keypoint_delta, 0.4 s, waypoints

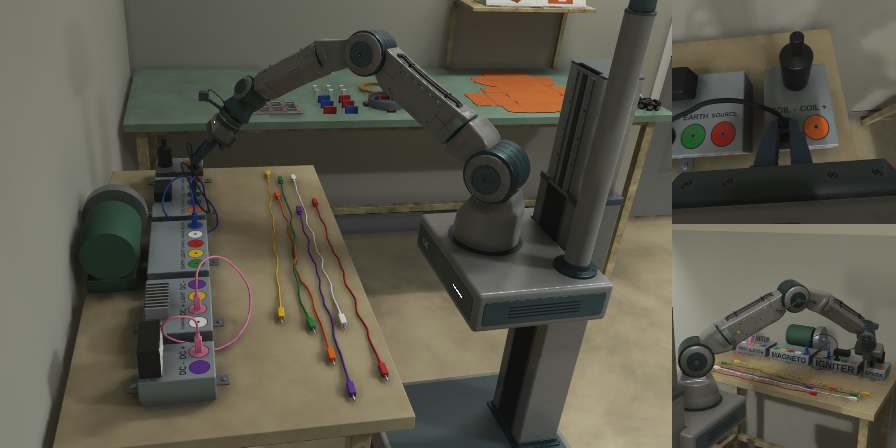R -325 705 1626, -63 77 -13, -20 0 98, 11. Base. Camera 1580, 2 48 88, 100 -5 0

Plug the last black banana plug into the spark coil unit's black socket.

R500500500503500485497500515 B500500500
